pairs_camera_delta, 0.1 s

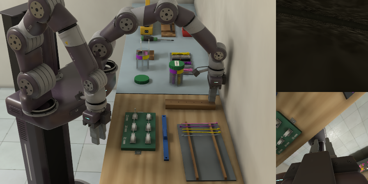R -136 159 1354, 1 87 49, -54 42 -73, 24. L 325 26 1724, -2 85 52, -4 52 -85, 5. Base. Camera 920, 0 -87 -49

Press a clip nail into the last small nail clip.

R: position x=+0 y=+0 z=+0 rotation rx=+0.0 ry=+0.0 rz=-0.1 | L: position x=+0 y=-7 z=-4 grip=-5 | base forward=+0 left=+0 turn_left=+0.0
